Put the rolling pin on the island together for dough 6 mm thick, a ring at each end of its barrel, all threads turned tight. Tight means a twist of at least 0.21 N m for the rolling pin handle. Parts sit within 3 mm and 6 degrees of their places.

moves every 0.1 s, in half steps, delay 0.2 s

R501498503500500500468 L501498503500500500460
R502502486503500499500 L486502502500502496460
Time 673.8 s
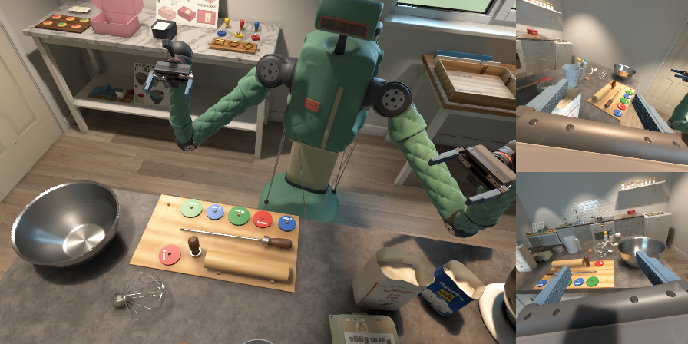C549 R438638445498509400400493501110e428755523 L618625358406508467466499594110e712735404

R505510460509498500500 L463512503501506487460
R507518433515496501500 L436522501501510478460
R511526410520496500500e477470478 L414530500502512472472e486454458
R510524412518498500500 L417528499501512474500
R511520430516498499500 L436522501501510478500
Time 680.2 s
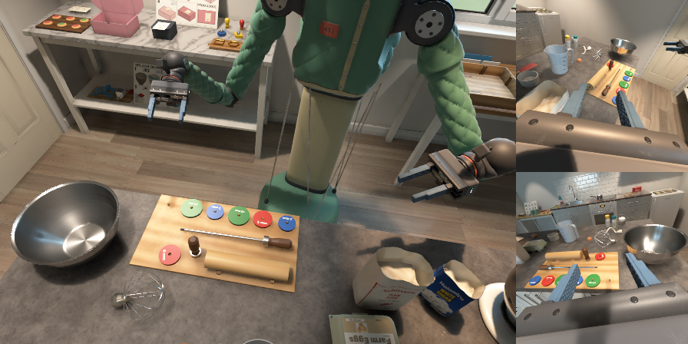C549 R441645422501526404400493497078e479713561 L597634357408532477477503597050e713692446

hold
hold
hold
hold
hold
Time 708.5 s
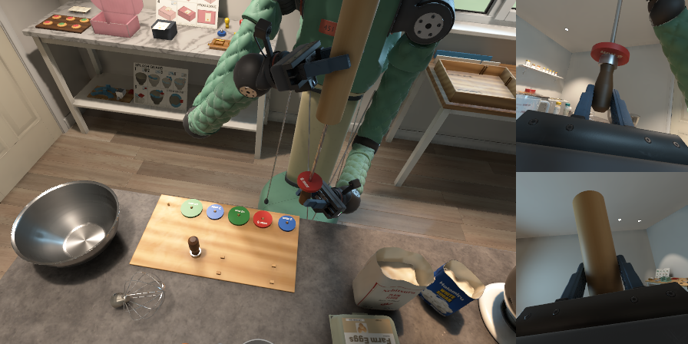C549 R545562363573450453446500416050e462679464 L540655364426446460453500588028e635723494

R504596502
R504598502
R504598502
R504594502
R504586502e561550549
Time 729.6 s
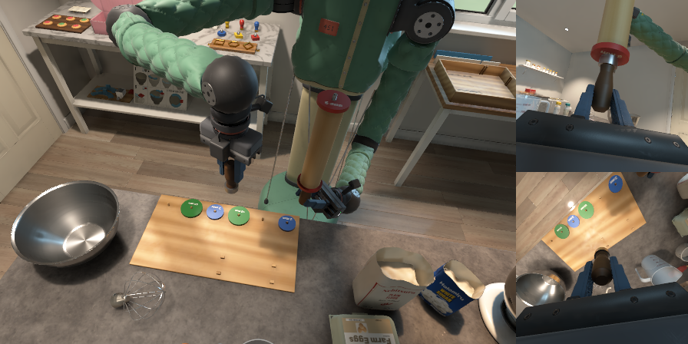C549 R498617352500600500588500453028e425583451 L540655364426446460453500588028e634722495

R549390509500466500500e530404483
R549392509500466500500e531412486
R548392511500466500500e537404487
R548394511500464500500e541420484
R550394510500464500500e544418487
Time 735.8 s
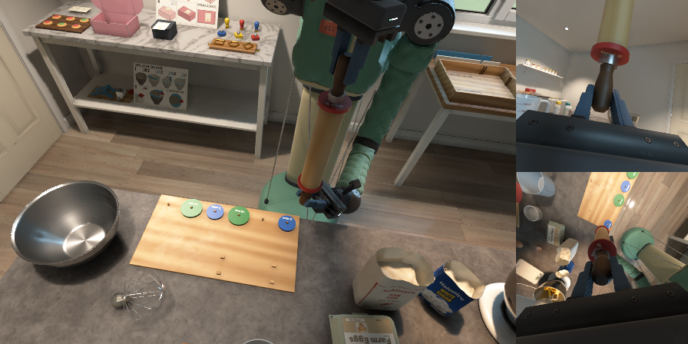C549 R543569364500600501468499595028e477483468 L540655364425447460453500588028e635723494

R500498504501612503500e579462510
R501498503501612503500
R501498503501614503500
R500498504501608503514
R500498504499568502500
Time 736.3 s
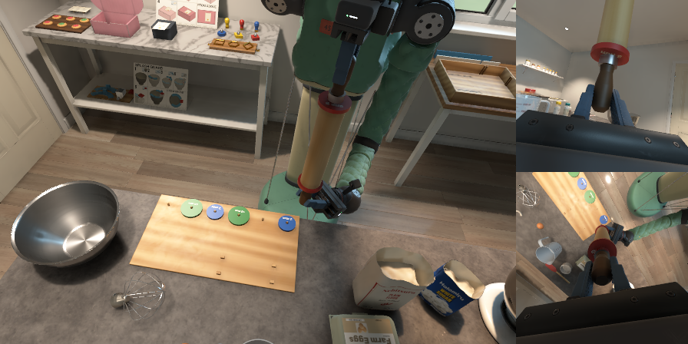C549 R543569364500600501564499577028e497472475 L541655364425446460453500588028e635723494

R500498504500526500500
hold
hold
hold
hold
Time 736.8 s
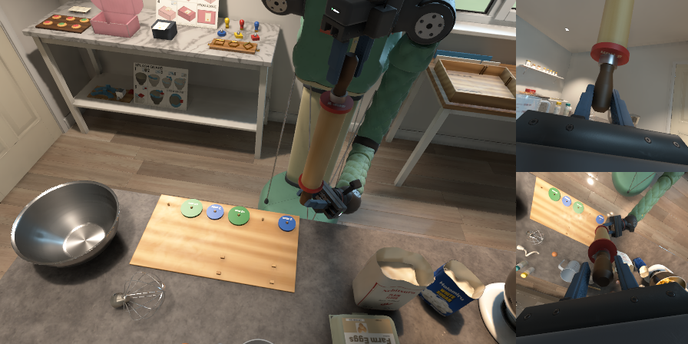C549 R543569364500600501585499553042e504469477 L541655364426446460453500588028e634723494

hold
hold
hold
hold
R496498505
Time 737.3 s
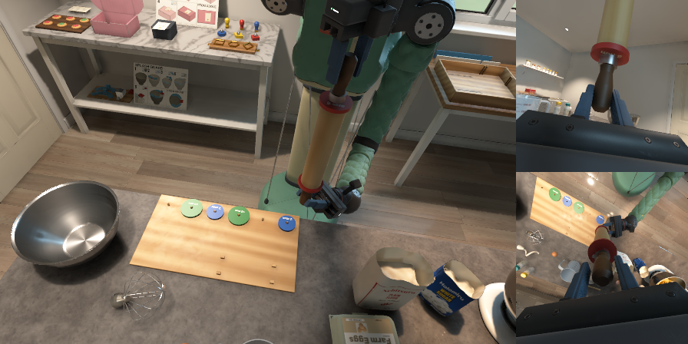C549 R543569365500600501584500554042e504469477 L541655364426446460453500588028e634723494

hold
R498496504
hold
hold
R500496504500454500500
R500498504500408500500
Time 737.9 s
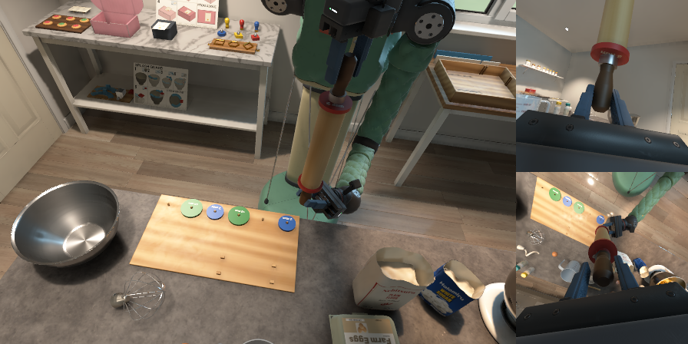C549 R543569364500600501584500554042e504469477 L541655364426446460453500588028e634723494

R496498503501388498500
R495498502501386498500e418552459
R496498503501388498500
R502496505500386500500
R504496506500388500500
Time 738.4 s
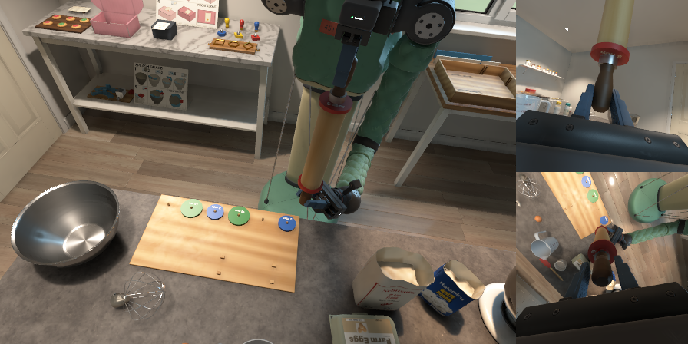C549 R543569364500600501517499599042e484479471 L540655364426446460453500588028e634723494

R504496506501386498500e436560457
R501498503501388498500
R499498502501388498500
R501500503501384498500e451566459
R501498503501386498500
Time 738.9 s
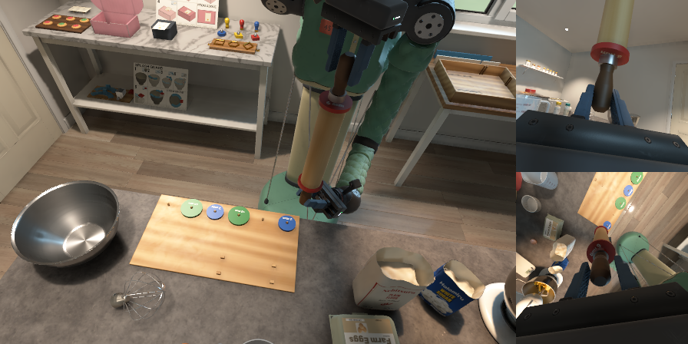C549 R543568365499600501424499565042e467492463 L541655364426446460453500588028e634723494

R503498504501386498500
R503498504501386498500e466562464
R503498504501386498500
R503496504501384498500
R501498503501386498500e476558467
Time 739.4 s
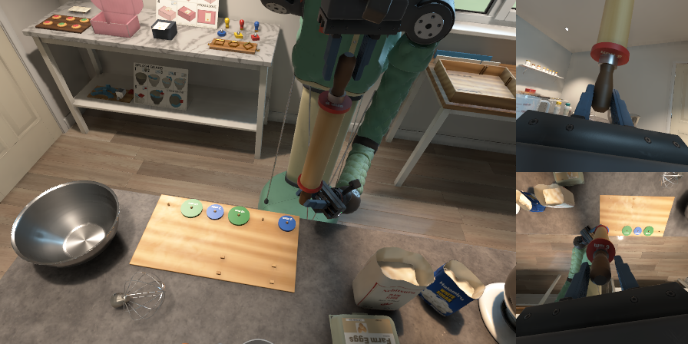C549 R543569365499600501405500468042e457506456 L540655364426446460453500588028e635723494

R501498503501386498500
R503496504501386498500
R503498504501388498500e486556469
R501498503498388499500
R503498504500386500500e489552473
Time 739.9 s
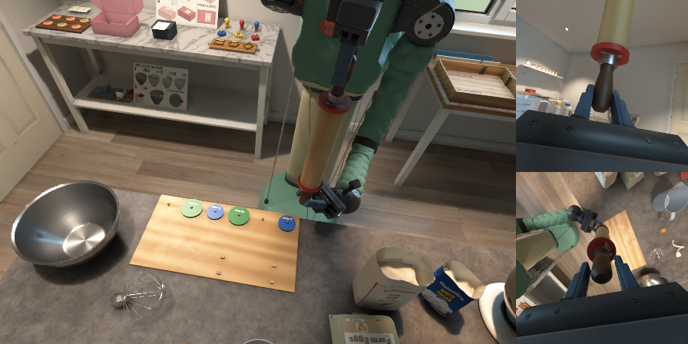C549 R543568365500600501478501402042e451520450 L540655364426446460453500588028e635723494

R503498504501386498500
R504498502501392498500e495548473
R501498503500430500500
hold
R505496504500496500500
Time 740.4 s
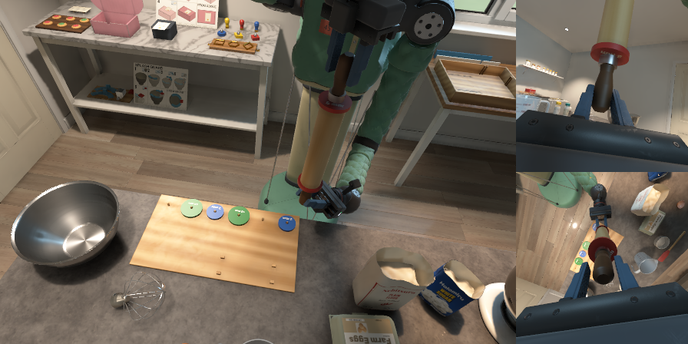C549 R543569365500600501569501428042e448529446 L540655364426446460453500588028e635723494

R503498504500500500460
R503498504500500500460
R501498503500500500460
hold
hold
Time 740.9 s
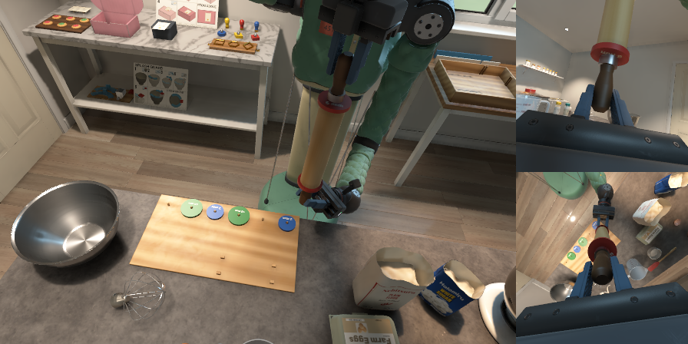C549 R543569365500600501573501431028e448530446 L540655364426446460453500588028e635723494

hold
R503496504
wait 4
R504498502
hold
hold
hold
R503496504500546500500
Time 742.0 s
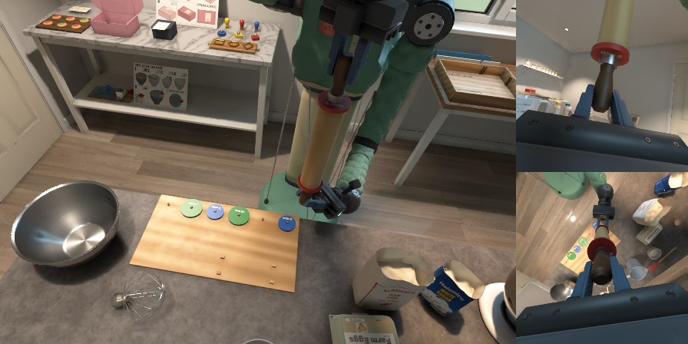C549 R543569364499600501573501431028e448530445 L540655364426446460453500588028e635723494

R503496504500592500500e510474507
R503496504500614500500
R503496504499614502500e516462512
R503498504499612502500
R501496503499612502500e518462513
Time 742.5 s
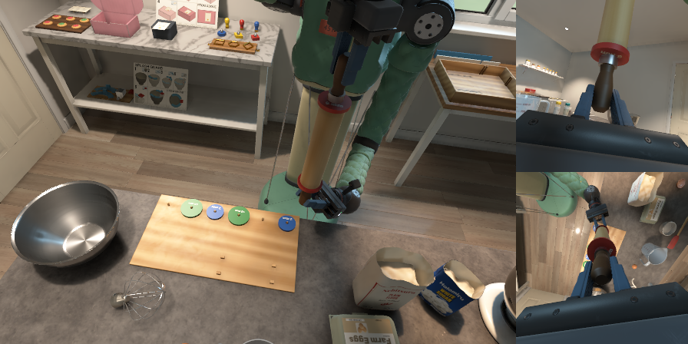C549 R543569365500600501518501402028e450521449 L540655364425446460453500588028e635723494

R501496503499614502500
R501496503499616502500e525458514
R501498503499614502500
R501496503499616502500e531456514
R501496503499612502500
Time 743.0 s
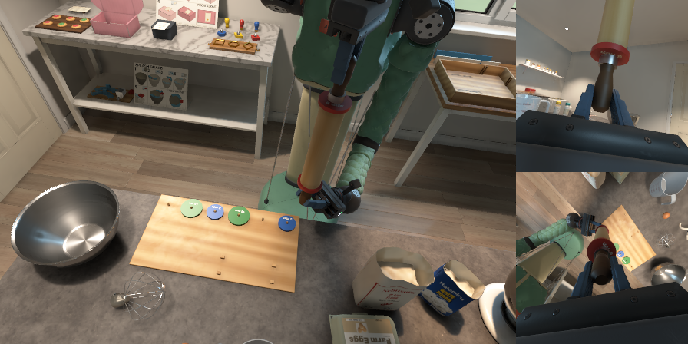C549 R543569365500600501425500434028e455509455 L540655364425447460453500588028e635723494

R503496504499614502500e539454516
R503498504499614502500
R501496503499616502500e546452515
R501496503499614502500
R501496503499612502500e553456514
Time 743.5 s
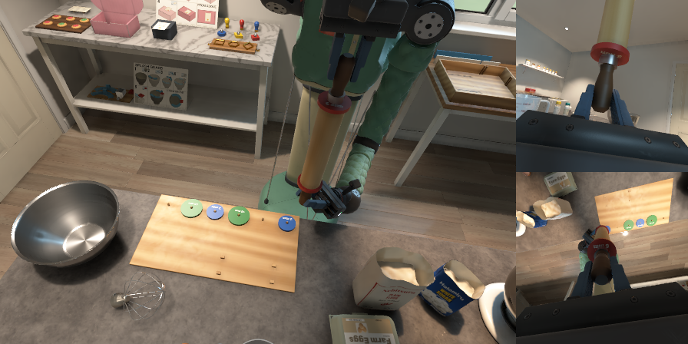C549 R543569365500600501405500531028e464495462 L540655364425447460453500588028e635723494

R501498503501612503500
R501496503501612503500
R501496503499612502500e568456514
R500498504499614502500
R502496505501616503500
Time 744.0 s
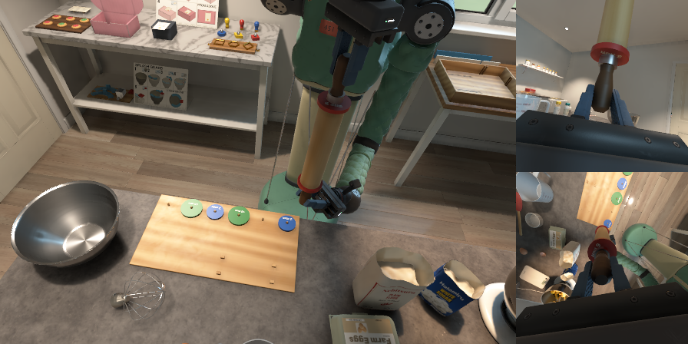C549 R543569364500600501477499597028e479482469 L540655364425447460453500588028e635723494

R502496505501614503500
R501498503501614503500
R499498502502606501514e588472506
R498496504502570501500
R500496504
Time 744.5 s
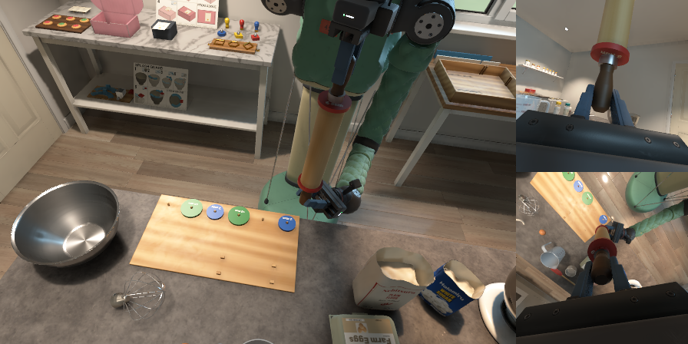C549 R543569364500600501571500570028e500470476 L541655364425446460453500588028e635723494

R498498504500504500500
hold
hold
hold
hold
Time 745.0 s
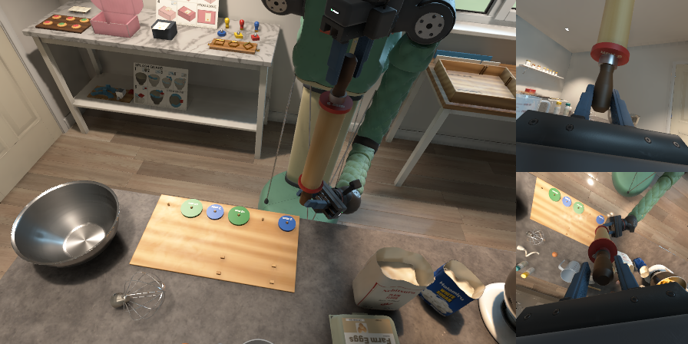C549 R543569364500600501585499553042e504469477 L540655364426446460453500588028e634723494

hold
hold
hold
R497498505
hold
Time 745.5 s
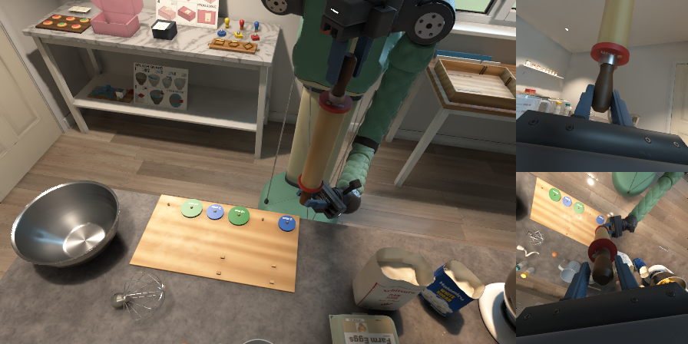C549 R543569364500600501585500553042e504469477 L541655364426446460453500588028e634723494

hold
hold
R500496504500454500500
R500496504500408500500
R496498503501386498500
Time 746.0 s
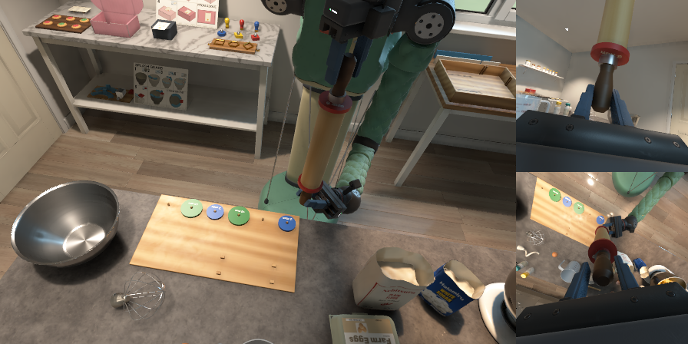C549 R543569365500600501578500563042e501470477 L541655364426446460453500588028e634723494

R495498502501384498500
R496498503501388498500
R500498504499386497500
R504496506499388497500e435560461
R505496504500386500500
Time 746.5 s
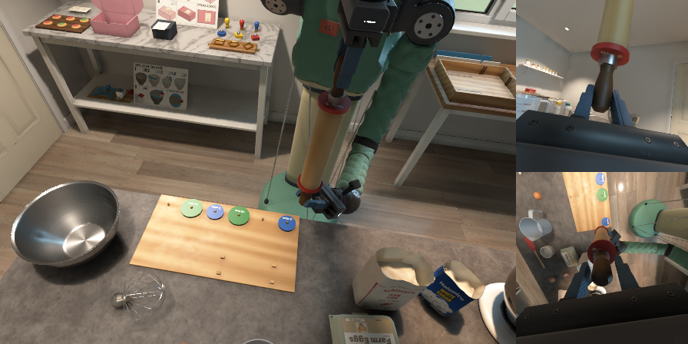C549 R543569364500600501486499599042e478482469 L540655364426446460453500588028e634723494

R503496504500384500500
R501498503501384498500e446566455
R499500502501386498500
R501498503501384498500
R501498503501386498500e464562463
